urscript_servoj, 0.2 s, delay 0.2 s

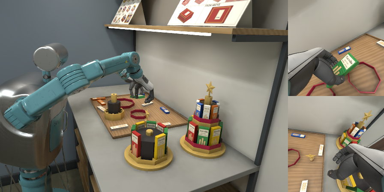R joints 142 17 -108 71 113 -73 67, 617 -43 220, -21 33 -92, 95 -14 -27, 35, tips 15 22 125, 21 72 126, 4 71 126. L joints 129 60 -99 112 69 -78 87, 594 286 123, 12 -21 -97, -88 -48 -1, 40, tips 15 -17 124, 21 -72 125, 4 -72 125. Torso joints 160. Base. Camera 582 -1041 568, 4 95 -32, 100 -3 3
servoj([2.4847, 0.2982, -1.8851, 1.2314, 1.9755, -1.2696, 1.1681]) # right
rq_move(162) # right
set_thumb([0.015, 0.022, 0.125]) # right
set_index([0.021, 0.072, 0.126]) # right
set_middle([0.004, 0.071, 0.126]) # right
servoj([2.2464, 1.0527, -1.7208, 1.9559, 1.2095, -1.3668, 1.5172]) # left
rq_move(148) # left
set_thumb([0.015, -0.017, 0.124]) # left
set_index([0.021, -0.072, 0.125]) # left
set_middle([0.004, -0.072, 0.125]) # left
set_torso([0.160])
set_base([0.000, 0.000, 0.0000])

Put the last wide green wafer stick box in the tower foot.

servoj([2.4706, 0.2556, -1.8858, 1.1631, 2.0771, -1.3764, 1.3931]) # right
set_index([0.021, 0.071, 0.126]) # right
set_middle([0.004, 0.072, 0.126]) # right
servoj([2.2827, 0.8963, -1.6593, 2.1144, 1.2361, -1.4729, 1.8549]) # left
rq_move(187) # left
set_thumb([0.016, -0.028, 0.123]) # left
set_index([0.021, -0.066, 0.124]) # left
set_middle([0.004, -0.068, 0.124]) # left
set_torso([0.162])
